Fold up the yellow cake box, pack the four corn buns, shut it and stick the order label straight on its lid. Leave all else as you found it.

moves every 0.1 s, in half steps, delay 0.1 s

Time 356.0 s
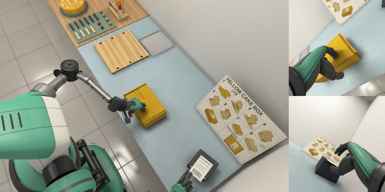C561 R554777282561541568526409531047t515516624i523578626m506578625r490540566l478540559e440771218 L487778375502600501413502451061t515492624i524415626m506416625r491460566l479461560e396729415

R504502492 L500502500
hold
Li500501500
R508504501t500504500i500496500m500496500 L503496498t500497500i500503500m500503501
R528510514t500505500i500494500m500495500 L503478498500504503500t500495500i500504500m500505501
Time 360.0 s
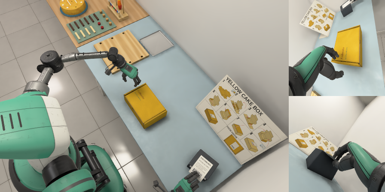C561 R565782286579536549525407527005t515536624i524557626m506555625r490540566l478540559e441779236 L477762418497600502408496538052t515487625i523420625m506420625r490460566l478461560e374719422

Rt500504500m500501499
Rt500504500m500502499
Rt500501499i500497499m500497499 L500500500
Rt500505498i499494498m500492498r500500499l501500499
Rt501510496i498491497m499490497r500500497l501500497
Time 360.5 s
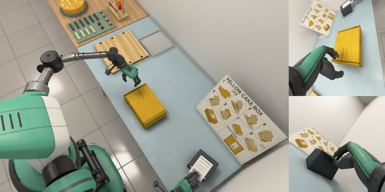C561 R565782286579536549525407527000t515540624i524556626m506555625r490540566l478540559e441779236 L477762418497600502408496538052t515487625i523420625m506420625r490460566l478461560e374719422

Rt501513495m499491496
Rr500500497
Rr500500497l500500498
R499500498l500500498
R496490495497500502500r500500497l500501498
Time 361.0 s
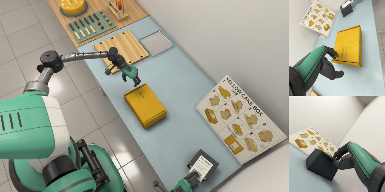C561 R565781286579536549525407527000t515541624i523554625m506553626r490540562l479540556e441780236 L477762418497600502408496538052t515487625i523420625m506420625r490460566l478461560e374719422

R494478492495500504500
R493462490495500504500r500501497l500501498
R494450492495500504500
R500438500497500502500
R506428505497500502500t501511496r500501498l500501498
